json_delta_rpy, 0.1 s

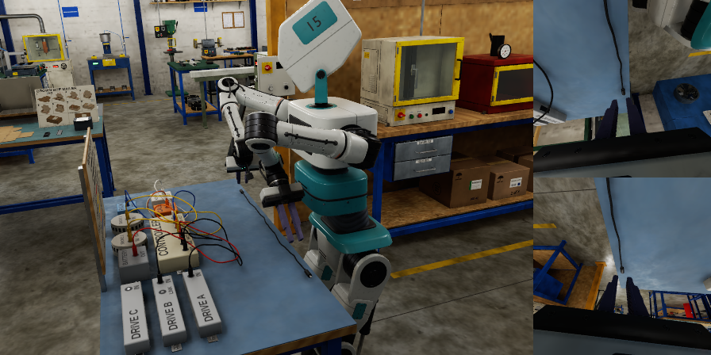R 265 -351 90, -11 -69 -72, 99 -16 0, 20. L 242 200 88, -3 70 -71, -100 -5 0, 20. Base. Camera 659 1348 720, -26 -90 -34, -95 29 -4

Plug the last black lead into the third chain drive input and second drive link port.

{"right": {"position": {"x": -1.4, "y": -2.6, "z": -7.6}, "rotation": {"roll": -0.5, "pitch": 0.3, "yaw": 0.1}}, "left": {"position": {"x": -1.5, "y": 0.9, "z": -6.9}}}
